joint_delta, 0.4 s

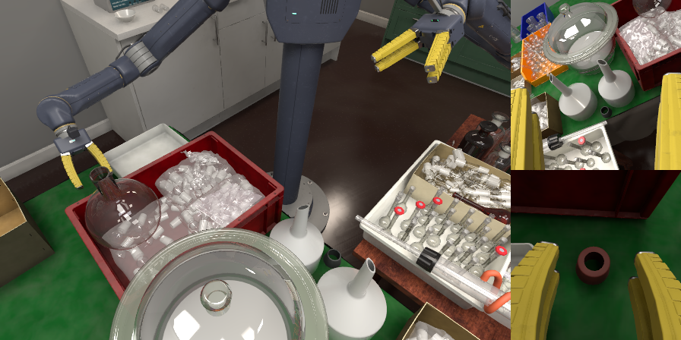R joints -7 48 30 68 -113 90 -104, 450 -693 97, 63 44 -64, 57 -82 0, 70. L joints 55 51 -40 141 -136 72 -12, 501 108 475, 53 -73 -44, -85 -44 -29, 110. Camera 1122 -254 833, -68 5 -73, 6 100 1

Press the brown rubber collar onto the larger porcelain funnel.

R512491485485498484494499 L500500500500501499500500
